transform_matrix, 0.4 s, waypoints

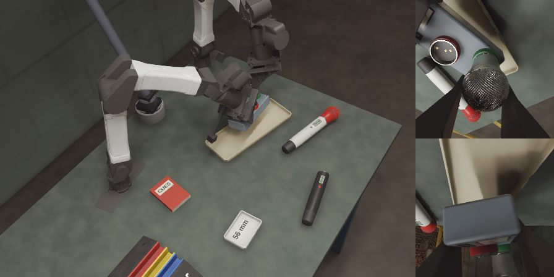R 340 18 938, 21 59 -78, -98 14 -15, 62. L 338 128 1002, 21 -7 -97, -32 94 -14, 47. Camera 704 -859 1960, -32 57 -76, 91 42 -7
right matrix: -0.017 -0.978 0.208 0.340 -0.792 0.140 0.594 0.018 -0.610 -0.154 -0.778 0.938; gripper: 0.062
left matrix: -0.924 -0.317 0.212 0.338 -0.338 0.939 -0.071 0.128 -0.177 -0.137 -0.975 1.002; gripper: 0.047

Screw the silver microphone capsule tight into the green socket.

right matrix: -0.003 -0.979 0.205 0.340 -0.796 0.127 0.592 0.018 -0.605 -0.161 -0.779 0.938; gripper: 0.052
left matrix: -0.917 0.337 0.214 0.336 0.327 0.941 -0.083 0.125 -0.230 -0.006 -0.973 1.001; gripper: 0.043
